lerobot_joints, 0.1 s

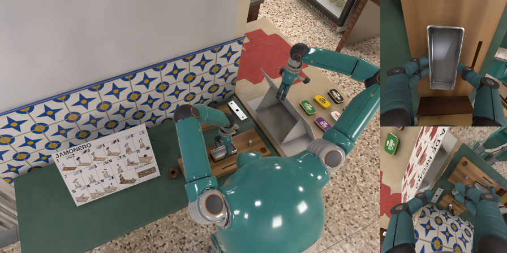R joints 142 89 -121 109 -61 86 91, 389 -333 347, 0 1 -100, -59 81 1, 44, tips 0 -31 146, 12 30 147, -12 30 147. L joints 117 18 -119 94 -63 47 -98, 365 -36 66, -8 2 -100, -100 -2 8, 50, tips 0 33 145, 12 -34 146, -12 -34 147. Torso joints 483. Base. Camera -244 409 1336, 53 -23 -82, -41 -91 -1
{"right_j1.pos": 141.6, "right_j2.pos": 89.5, "right_j3.pos": -121.3, "right_j4.pos": 109.1, "right_j5.pos": -60.8, "right_j6.pos": 85.5, "right_j7.pos": 90.5, "right_grip.pos": 35, "right_thumb_x.pos": 0.0, "right_thumb_y.pos": -30.8, "right_thumb_z.pos": 145.9, "right_index_x.pos": 11.5, "right_index_y.pos": 29.8, "right_index_z.pos": 146.7, "right_middle_x.pos": -11.5, "right_middle_y.pos": 30.0, "right_middle_z.pos": 146.7, "left_j1.pos": 117.1, "left_j2.pos": 17.9, "left_j3.pos": -118.6, "left_j4.pos": 94.2, "left_j5.pos": -62.7, "left_j6.pos": 46.7, "left_j7.pos": -98.0, "left_grip.pos": 40, "left_thumb_x.pos": 0.0, "left_thumb_y.pos": 33.5, "left_thumb_z.pos": 145.3, "left_index_x.pos": 11.5, "left_index_y.pos": -33.7, "left_index_z.pos": 146.4, "left_middle_x.pos": -11.5, "left_middle_y.pos": -33.7, "left_middle_z.pos": 146.5, "t1.pos": 482.6, "forward.pos": 0.0, "left.pos": 0.0, "turn_left.pos": 0.0}

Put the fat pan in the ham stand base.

{"right_j1.pos": 141.6, "right_j2.pos": 89.5, "right_j3.pos": -121.3, "right_j4.pos": 109.1, "right_j5.pos": -60.8, "right_j6.pos": 85.5, "right_j7.pos": 90.5, "right_grip.pos": 35, "right_thumb_x.pos": 0.0, "right_thumb_y.pos": -31.4, "right_thumb_z.pos": 145.8, "right_index_x.pos": 11.5, "right_index_y.pos": 29.9, "right_index_z.pos": 146.7, "right_middle_x.pos": -11.5, "right_middle_y.pos": 30.1, "right_middle_z.pos": 146.6, "left_j1.pos": 119.1, "left_j2.pos": 17.8, "left_j3.pos": -121.1, "left_j4.pos": 98.2, "left_j5.pos": -67.3, "left_j6.pos": 40.8, "left_j7.pos": -92.5, "left_grip.pos": 28, "left_thumb_x.pos": 0.0, "left_thumb_y.pos": 11.4, "left_thumb_z.pos": 139.3, "left_index_x.pos": 11.5, "left_index_y.pos": -15.7, "left_index_z.pos": 142.4, "left_middle_x.pos": -11.5, "left_middle_y.pos": -15.7, "left_middle_z.pos": 142.6, "t1.pos": 482.7, "forward.pos": 0.0, "left.pos": 0.0, "turn_left.pos": 0.0}
